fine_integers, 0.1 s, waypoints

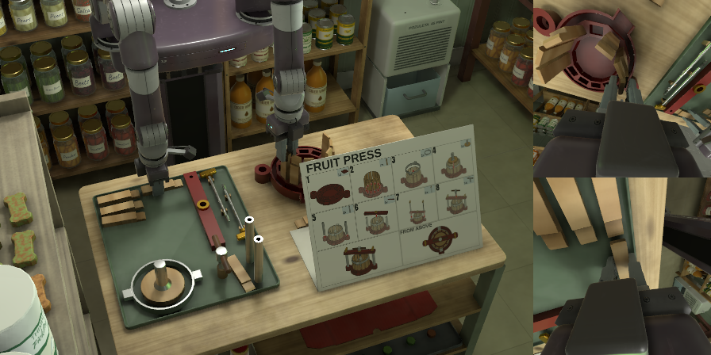R 344 -182 903, -21 0 -98, -98 -2 21, 24. L 424 138 993, -1 -1 -100, 23 -97 1, 20. Base. Camera 1648 -334 2173, -68 23 -69, 32 95 1
34431,-18227,90283,21304,-20904,-2189,2406,42438,13770,99307,31142,3572,-112,2014,0,0,0

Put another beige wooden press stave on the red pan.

34430,-18220,90170,21206,-20985,-2271,1,42380,13753,99400,31235,3580,-136,2014,-30,20,2
